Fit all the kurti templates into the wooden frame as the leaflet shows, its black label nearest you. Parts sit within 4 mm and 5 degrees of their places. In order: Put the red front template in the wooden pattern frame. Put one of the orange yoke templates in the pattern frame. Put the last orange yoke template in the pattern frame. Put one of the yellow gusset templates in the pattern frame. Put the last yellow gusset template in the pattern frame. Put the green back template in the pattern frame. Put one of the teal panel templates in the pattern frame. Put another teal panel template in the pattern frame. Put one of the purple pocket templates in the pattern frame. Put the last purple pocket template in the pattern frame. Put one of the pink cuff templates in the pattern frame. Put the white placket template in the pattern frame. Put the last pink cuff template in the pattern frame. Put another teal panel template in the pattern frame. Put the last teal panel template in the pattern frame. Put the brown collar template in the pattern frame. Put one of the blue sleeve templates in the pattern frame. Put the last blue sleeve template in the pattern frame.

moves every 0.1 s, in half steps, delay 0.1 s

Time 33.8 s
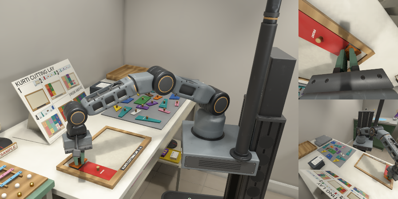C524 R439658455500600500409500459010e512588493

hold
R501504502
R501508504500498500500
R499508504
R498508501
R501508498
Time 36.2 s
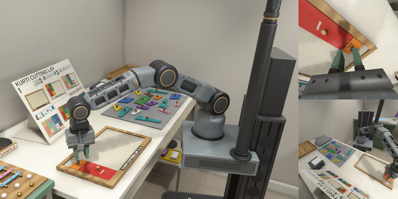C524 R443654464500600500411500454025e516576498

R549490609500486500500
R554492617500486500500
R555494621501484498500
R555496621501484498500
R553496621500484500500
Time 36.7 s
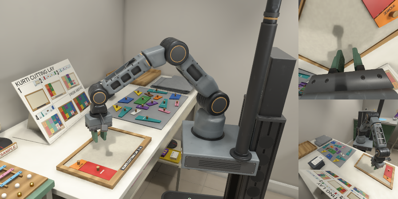C524 R456652493500600500417500443025e528558514

R554496619500484500500
R554498619501484498500
R553498621501486498500
R553498621502486501500
R553500621502484501500
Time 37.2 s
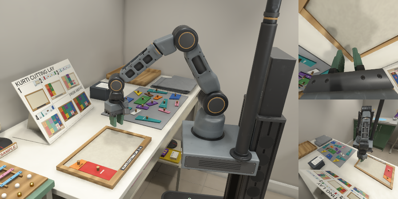C524 R472652528499600500427499431025e540550527

R553500621501484498500
R551500622501484498500
R551502622502484501500
R553502621502484501500
R553502621501484498500
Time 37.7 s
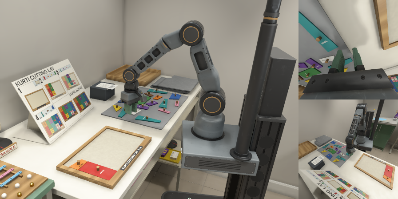C524 R485652558499600500437499422025e547547537

R553502623502484499500
R552504624502484501500
R553504623500484500500
R551504622501484498500
R551506622502484499500
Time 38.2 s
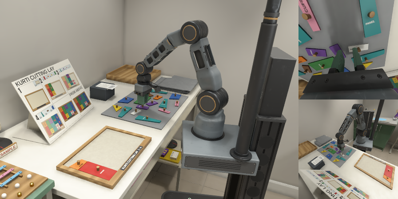C524 R500653594500600499451499413025e549549550

R553508623502484501500
R554508625502484501500
R552510624502484499500
R547512613501486498500
R539512593500488500500
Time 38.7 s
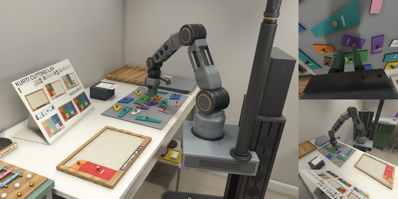C524 R513655623500600500463500407025e551557566

R528512567502492501500
R519512541502496499500
R510510524
R502504509500498500500
R499500502
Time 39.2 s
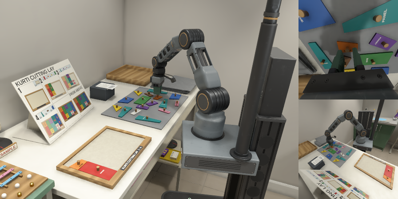C524 R519658636500600500468500405025e551561573

hold
hold
R501510498
R503518497502500499500
R502524499
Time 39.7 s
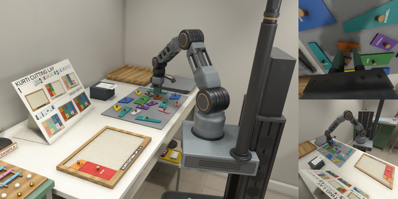C524 R519660636501600501469501405025e551562573

R502522501
R500514500
hold
hold
hold
R500500500500500500475
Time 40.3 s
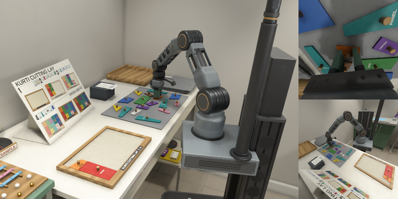C524 R519663636501600501469501405025e550563574

hold
hold
hold
hold
hold
R500496500
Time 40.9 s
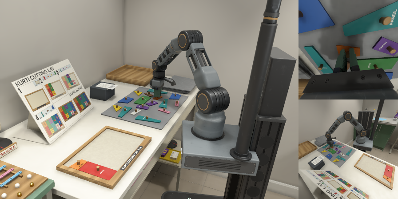C524 R519663636501600501469501405010e550563574

R500476500
R499458498
R494462486
R485476468
R471484445
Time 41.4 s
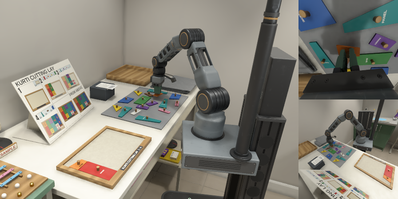C524 R518656634501600501469501405010e551559570

R459486423
R450488403
R445490391
R441490386
R441492386
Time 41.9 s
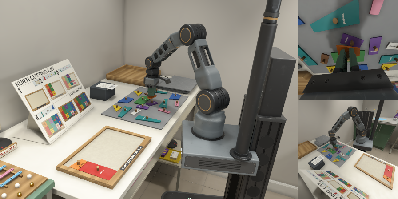C524 R506652609501600501469502405010e549551555

R441492386
R441494386
R441494386
R439496385
R439496385
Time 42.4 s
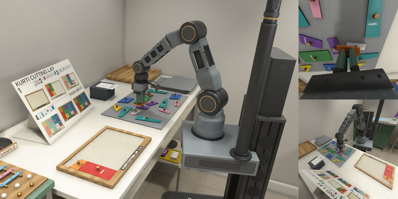C524 R488651575501600501469502405010e547548542

R439496385
R438496387
R439498385498498499500
R439498385
R439500385
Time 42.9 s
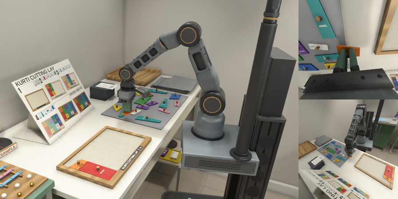C524 R474650547501600501469501405010e540550532

R439500385
R439500385
R439500385
R439500385
R437502385
